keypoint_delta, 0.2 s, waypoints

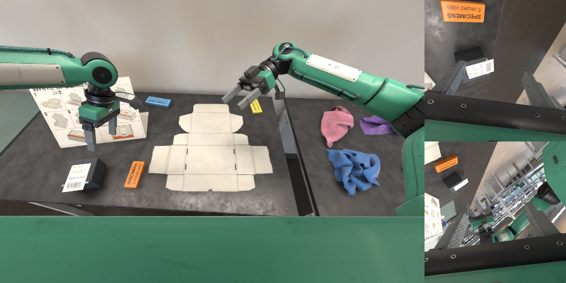R 65 341 385, -75 34 -56, 38 -47 -80, 90. L -344 415 299, -29 88 -38, -6 -42 -91, 90. Base. Head 0 55. Camera 1498, 0 82 57, 100 0 0

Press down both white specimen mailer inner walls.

R544559472489486525416392604 L550578481408502573517501533 B500499500 E500500
